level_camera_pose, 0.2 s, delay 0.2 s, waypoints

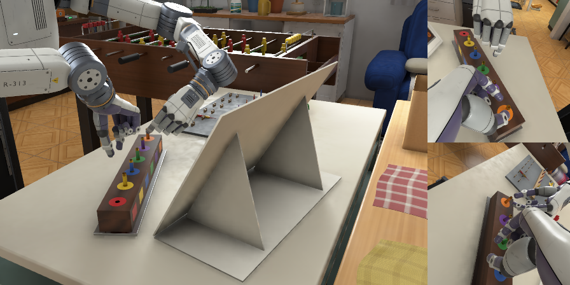R -214 354 798, 0 100 0, 30 0 95, 10, tips 15 29 124, 15 64 125, 6 43 74, -10 40 66, -22 39 60. L -152 362 940, -69 70 19, 21 -5 98, 8, tips 15 -31 124, 16 -64 125, 6 -43 73, -10 -40 65, -21 -39 58. Base. Camera 448, 0 40 92, 100 0 0
R447589450500600500530500595010t500500500i500500500m500500500r500500500l500500500 L462590485431570519521495598008t500500500i500500500m500500500r500500500l500500500 B500500500

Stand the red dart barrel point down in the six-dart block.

R447588450500600500530500595009r500499499l500500499 L463587484431570519521494598006t500498500i500502499
